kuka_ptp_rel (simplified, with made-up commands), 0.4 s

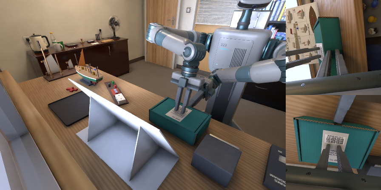R joints 104 17 -100 89 -87 81 -109, 676 -33 84, 18 0 -98, 0 100 0, 22. L joints 98 8 -121 133 18 -99 40, 582 -32 49, 89 -18 -41, -42 0 -91, 14. Torso joints 518. Base. Camera 1184 205 492, -63 -58 -52, -67 74 -1

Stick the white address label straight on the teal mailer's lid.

R: PTP_REL {A1 0.57, A2 1.30, A3 0.19, A4 5.54, A5 -0.34, A6 0.12, A7 4.23}
L: GRIP(14.3)
